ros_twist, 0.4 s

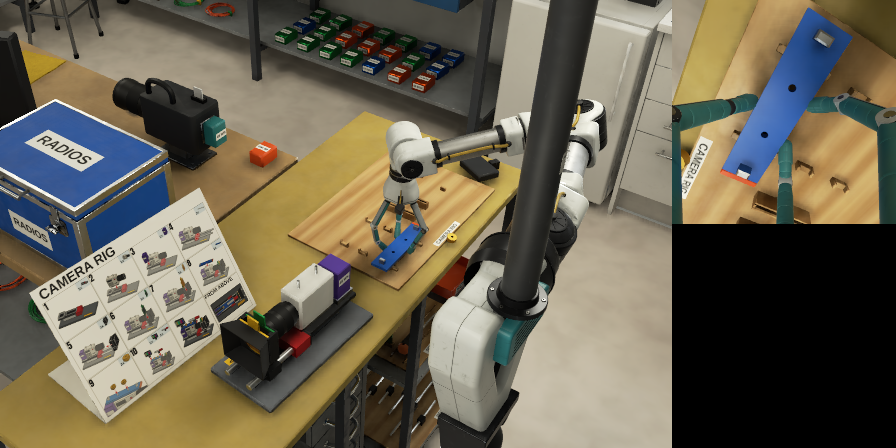R 428 -436 35, 0 1 -100, 100 -2 0, 52, tips 0 -35 199, 25 17 199, -26 17 199. Base. Camera -286 839 1300, 44 -63 -64, -82 -58 1

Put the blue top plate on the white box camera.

twist: {linear: {x: 0.001, y: 0.000, z: 0.037}, angular: {x: 0.00, y: 0.00, z: 0.00}}
gripper: {position: 0.037}
thumb: {thumb_x: 0.000, thumb_y: 0.000, thumb_z: 0.000}
index: {index_x: 0.004, index_y: -0.002, index_z: -0.001}
middle: {middle_x: -0.003, middle_y: -0.001, middle_z: -0.003}
cmd_vel: {linear: {x: 0.000, y: 0.000}, angular: {z: 0.000}}
